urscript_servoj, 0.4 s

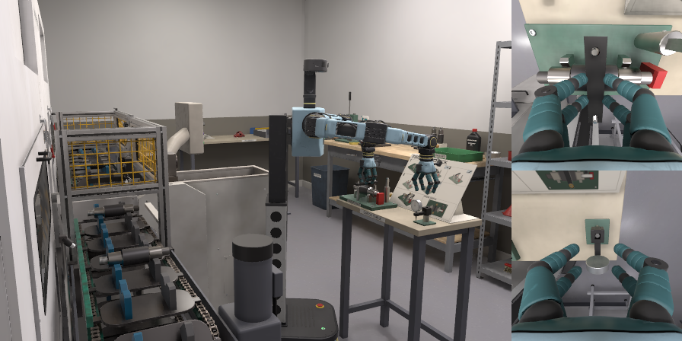R joints 87 37 -97 72 -90 78 -82, 577 -222 119, 3 2 -100, 47 -88 0, 46, tips 19 -31 131, 19 31 131, -19 31 131, -19 -31 131. L joints 83 48 -104 120 -104 76 12, 381 147 76, 0 0 -100, 47 -88 0, 19, tips 19 16 130, 19 -19 131, -19 -19 131, -19 16 131. Torso joints 813. Base. Camera -55 -2251 568, -7 98 -18, 100 7 -1
servoj([1.5147, 0.6422, -1.6970, 1.2588, -1.5690, 1.3639, -1.4357]) # right
rq_move(150) # right
set_thumb([0.019, -0.031, 0.131]) # right
set_index([0.019, 0.031, 0.131]) # right
set_middle([-0.019, 0.031, 0.131]) # right
set_ring([-0.019, -0.031, 0.131]) # right
servoj([1.4540, 0.8397, -1.8123, 2.0990, -1.8142, 1.3305, 0.2126]) # left
rq_move(212) # left
set_thumb([0.019, 0.016, 0.130]) # left
set_index([0.019, -0.019, 0.131]) # left
set_middle([-0.019, -0.019, 0.131]) # left
set_ring([-0.019, 0.016, 0.131]) # left
set_torso([0.813])
set_base([0.000, 0.000, 0.0000])

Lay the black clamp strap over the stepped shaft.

servoj([1.5140, 0.6403, -1.6969, 1.2548, -1.5683, 1.3639, -1.4378]) # right
set_thumb([0.019, -0.031, 0.132]) # right
set_ring([-0.019, -0.032, 0.131]) # right
servoj([1.4433, 0.8358, -1.8176, 2.0893, -1.8255, 1.3201, 0.2110]) # left
rq_move(245) # left
set_thumb([0.019, 0.003, 0.125]) # left
set_index([0.019, 0.006, 0.120]) # left
set_middle([-0.019, 0.004, 0.121]) # left
set_ring([-0.019, -0.007, 0.120]) # left
